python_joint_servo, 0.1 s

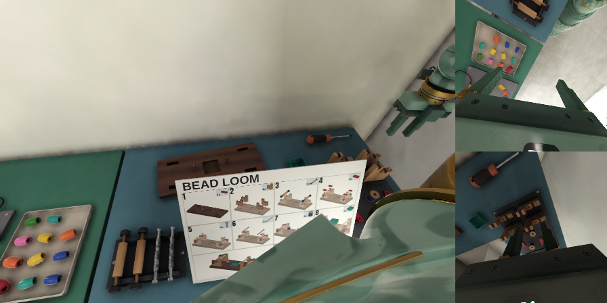R joints 85 111 -95 88 121 -92 39, 207 -681 202, 0 0 -100, -57 -82 0, 36. L joints 98 71 -84 126 144 -125 0, 342 310 311, -7 0 -100, -99 16 7, 110. Torso joints 427. Base. Head -31 50. Camera 105 -39 613, 55 -32 -77, -51 -86 0
right.servo_j([1.490, 1.933, -1.660, 1.541, 2.108, -1.613, 0.686])
right.gripper.move(0.036)
left.servo_j([1.713, 1.241, -1.460, 2.197, 2.517, -2.174, 0.007])
left.gripper.move(0.110)
torso.move(0.427)
base.move(0.000, 0.000, 0.000)
head.move(-0.535, 0.881)

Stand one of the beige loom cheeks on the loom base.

right.servo_j([1.417, 1.893, -1.691, 1.507, 2.093, -1.490, 1.106])
left.servo_j([1.706, 1.240, -1.461, 2.195, 2.509, -2.169, 0.002])
torso.move(0.428)
head.move(-0.537, 0.879)
